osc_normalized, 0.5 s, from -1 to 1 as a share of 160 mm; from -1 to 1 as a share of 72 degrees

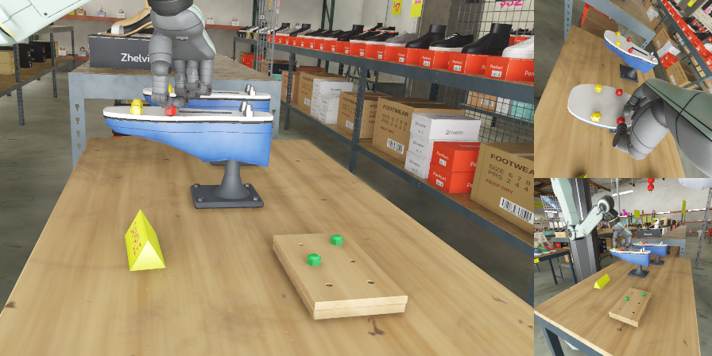R 211 394 165, 9 -11 -99, -63 77 -14, 8, tips 22 37 128, 24 76 130, 8 53 89, -13 48 79. Base. Camera 932 64 297, -77 56 -29, 57 82 6

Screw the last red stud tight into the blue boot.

[-0.002, -0.003, -0.023, -0.005, 0.004, -0.012, 0.97, 0.001, 0.024, 0.000, 0.000, -0.031, 0.000, 0.000, 0.000, 0.000, 0.000, 0.000, 0.000, 0.000, 0.000, 0.000]
